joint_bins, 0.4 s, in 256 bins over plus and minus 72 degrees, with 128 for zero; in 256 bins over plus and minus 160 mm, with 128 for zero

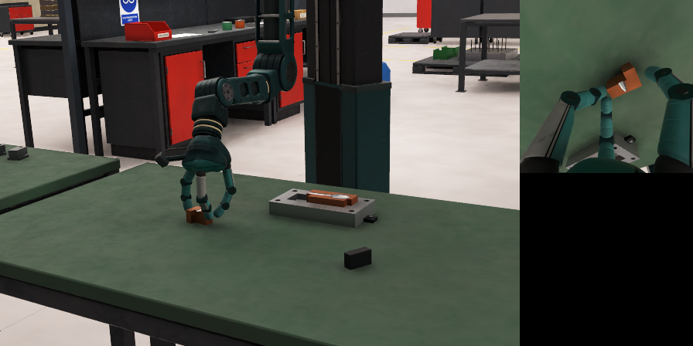R joints -31 -5 99 12 -57 162, 362 189 30, -1 0 -100, -70 -72 0, 45, tips 0 -8 153, 61 35 153, -12 7 153. Torso joints 803. Base. Camera 958 1482 497, -47 -84 -26, -87 49 -4

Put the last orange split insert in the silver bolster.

128 128 128 128 128 128 44 128 128 128 111 118 129 132 125 128 128 128 128 128
